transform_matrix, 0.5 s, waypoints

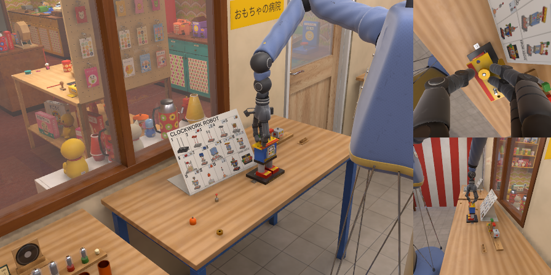R 588 -205 200, 0 0 -100, 62 -78 0, 30, tips 0 -27 177, 15 25 178, -15 26 178. Base. Camera 20 1373 1000, 43 -80 -42, -89 -46 -5
matrix: 0.785 0.620 0.003 0.588 0.620 -0.785 -0.002 -0.205 0.001 0.003 -1.000 0.200; gripper: 0.030; thumb: 0.000 -0.027 0.177; index: 0.015 0.025 0.178; middle: -0.015 0.026 0.178
base: 0.000 0.000 0.000

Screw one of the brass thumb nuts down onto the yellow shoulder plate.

matrix: 0.486 0.874 0.002 0.588 0.874 -0.486 0.001 -0.206 0.002 0.001 -1.000 0.200
